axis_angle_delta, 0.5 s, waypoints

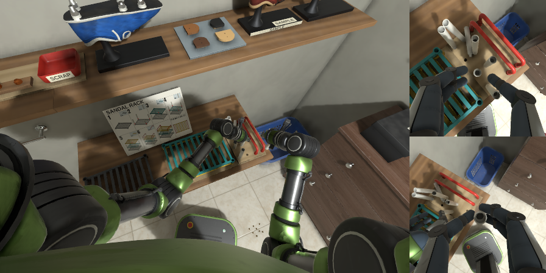R 510 -237 288, 42 -19 -89, -40 -92 1, 8, tips 0 -12 144, 12 11 145, -12 16 146. L 572 -97 179, 46 -12 -88, -26 -97 0, 35, tips 0 27 145, 12 -26 146, -12 -26 146. Base. Camera 99 8 984, 48 7 -87, 15 -99 0

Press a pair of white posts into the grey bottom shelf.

right position: 0.0 0.0 0.0; rotation: -0.85 0.34 -0.41 0.1; gripper: 0.0; thumb: 0.0 1.8 -0.8; index: 0.0 -1.4 -0.7; middle: 0.0 -2.3 -1.1
left position: 0.6 -0.2 -2.7; rotation: -0.41 0.43 -0.80 0.1; gripper: 3.5; thumb: 0.0 0.0 0.0; index: 0.0 0.0 0.0; middle: 0.0 0.0 0.0
base: 0.0 0.0 0.0
